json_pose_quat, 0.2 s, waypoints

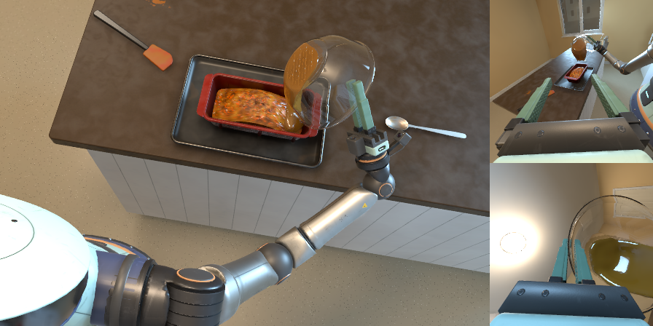R 503 -466 1197, 58 46 67, 49 46 -74, 10. L 348 201 1234, 44 -88 -16, -90 -44 -3, 80. Camera -8 -280 1995, 37 0 -93, 16 -99 6
{"right": {"position": [0.503, -0.466, 1.197], "rotation": [0.834, -0.359, 0.187, -0.376], "gripper": 0.010}, "left": {"position": [0.348, 0.201, 1.234], "rotation": [0.332, 0.641, -0.414, 0.555], "gripper": 0.080}}

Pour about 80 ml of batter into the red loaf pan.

{"right": {"position": [0.503, -0.459, 1.203], "rotation": [0.833, -0.360, 0.177, -0.380], "gripper": 0.000}, "left": {"position": [0.347, 0.201, 1.234]}}
